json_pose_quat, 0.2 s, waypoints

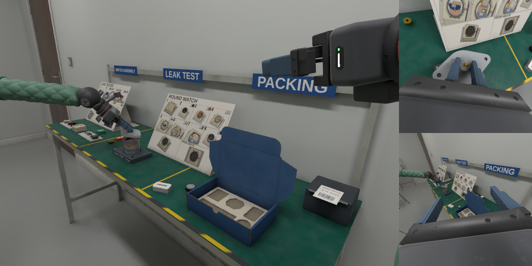R 581 -451 437, 58 81 -11, 81 -56 15, 110. L 758 348 133, 62 -36 -70, -51 -86 0, 25. Base. Camera 255 -556 438, 69 65 -31, 69 -73 1
{"right": {"position": [0.581, -0.451, 0.437], "rotation": [0.259, -0.634, -0.388, -0.616], "gripper": 0.110}, "left": {"position": [0.758, 0.348, 0.133], "rotation": [0.101, 0.888, -0.244, 0.377], "gripper": 0.025}, "base": [0.000, 0.000, 0.000]}

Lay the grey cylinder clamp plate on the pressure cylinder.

{"right": {"position": [0.581, -0.452, 0.437], "rotation": [0.259, -0.634, -0.388, -0.617]}, "left": {"position": [0.758, 0.348, 0.127], "rotation": [0.100, 0.887, -0.241, 0.380], "gripper": 0.014}, "base": [0.000, -0.001, 0.000]}
